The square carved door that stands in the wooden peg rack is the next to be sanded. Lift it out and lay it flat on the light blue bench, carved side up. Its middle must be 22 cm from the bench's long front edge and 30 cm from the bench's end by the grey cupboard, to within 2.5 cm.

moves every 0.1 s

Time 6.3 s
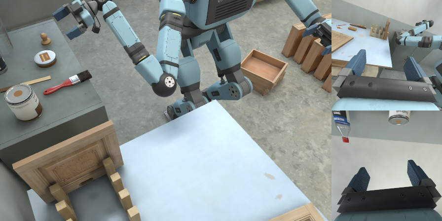C551 R401654479419529449558525422094e497703451 L638662467411507455454488588094e700715567

hold
R506502497503499499500
R517506492507498497500
R528508485512496496500
R536508478517493495500e518517508
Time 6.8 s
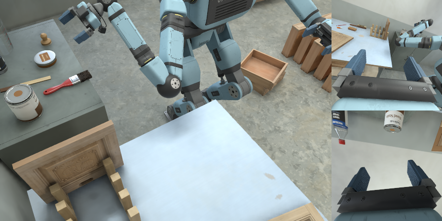C551 R410656474423540450562532429094e502706453 L638662467411507455454488588094e700715567

R539505474520492494500e517514507
R538502472521491495500e528495497
R536498471522490495500e541475488
R534494470522489495500e546463486
R530490469522488496500e547457488
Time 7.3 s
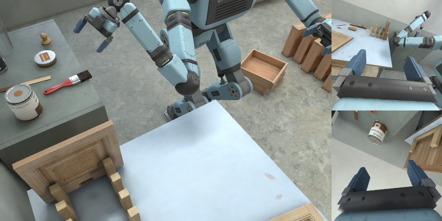C551 R430656458436565459577550459094e520700451 L638662467411507455454488588094e700715567

R527489468522487496500e546453491
R525487467522486496500e544449494
R522485466521485496500e542444497
R519485466521483497500e535446500
R517485465521482497500e522456501
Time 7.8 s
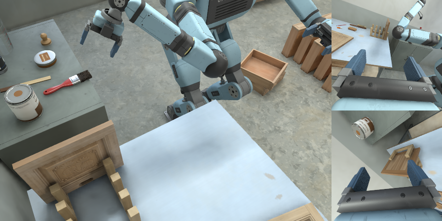C551 R442648440451583474585552506094e543672448 L638662467411507455454488588094e700715567

R513485463520480496500e512459500
R510486462520478496500e506460500 Le500500499
R507487462519477497500e504457501 Le500501500
R505488461518475497500e498464500
R501491460517473497500e485473496
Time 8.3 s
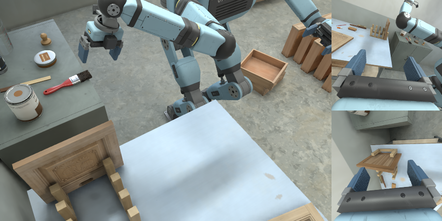C551 R447640418465593489573535559094e546650448 L638662467411507455454488588094e700715567

R496496459516471496500
R493500459514469497500
R490503459512468498500
R487508460511467498500
R483513461510466498500 L500500500
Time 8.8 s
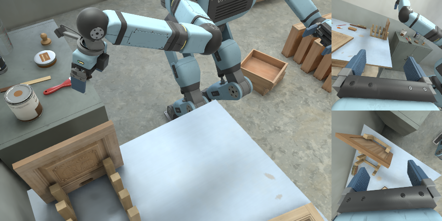C551 R442642396473596496525511596094e533641444 L638662467411507455454488588094e700716567

R480519461508465499500
R478523463506464500500e469498494
R477526466504465501500e471501495
R477528469502467501500e472505496
R480526475501473501500e477507498
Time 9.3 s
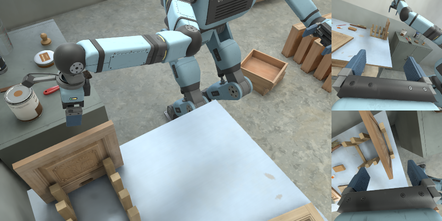C551 R430654377477597490461500592094e516641442 L638662467411507455454488588094e700715568

R484521483500481501500
R490512491499489501500
R496505497
hold
hold
hold
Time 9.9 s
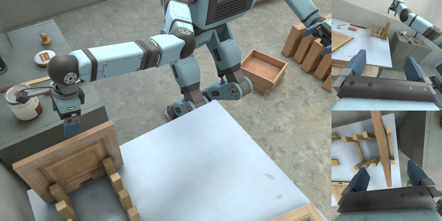C551 R427659373477597487449500586094e511643441 L638662467411507455454488588094e700715567

hold
R499511496500500500493
R497524491500500500466
R494538487
R492546487500500499474
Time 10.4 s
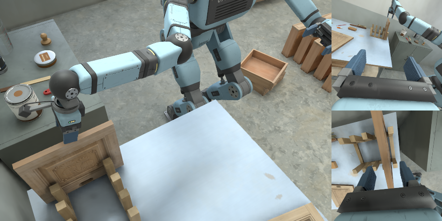C551 R425671369478597487449500586050e509648440 L638662467411507455454488588094e700715567

R492544491e491520499
R492537494500500500497e493516500
R494528496
R495521497
R497512499
